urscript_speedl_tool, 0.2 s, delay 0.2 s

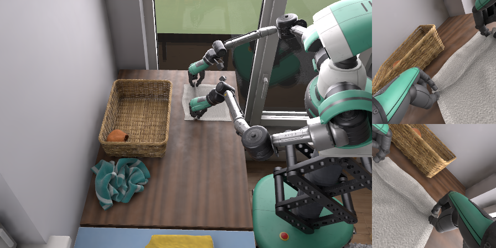R 47 1124 1348, -6 100 -2, -98 -6 -18, 0, tips 16 39 123, 16 56 124, 7 45 62, -10 43 56, -22 42 51. L 50 1123 1126, -7 100 0, 98 7 -19, 0, tips 16 -39 123, 17 -56 124, 7 -45 63, -10 -43 56, -22 -41 51. Base. Camera 1141, 0 72 69, 100 0 0

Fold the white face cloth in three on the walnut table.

speedl(in_tool([0.030, -0.122, -0.080, -0.28, 0.04, -0.11]), a=5) # right
rq_move(255) # right
set_thumb([0.000, 0.000, 0.000]) # right
set_index([0.000, 0.000, 0.000]) # right
set_middle([0.000, 0.000, 0.000]) # right
set_ring([0.000, 0.000, 0.000]) # right
set_little([0.000, 0.000, 0.000]) # right
speedl(in_tool([0.026, 0.112, -0.084, 0.26, -0.01, 0.09]), a=5) # left
rq_move(255) # left
set_thumb([0.000, 0.000, 0.000]) # left
set_index([0.001, 0.005, 0.001]) # left
set_middle([0.000, 0.000, 0.000]) # left
set_ring([0.000, 0.000, 0.000]) # left
set_little([0.000, 0.000, 0.000]) # left
set_base([0.000, 0.000, 0.00])
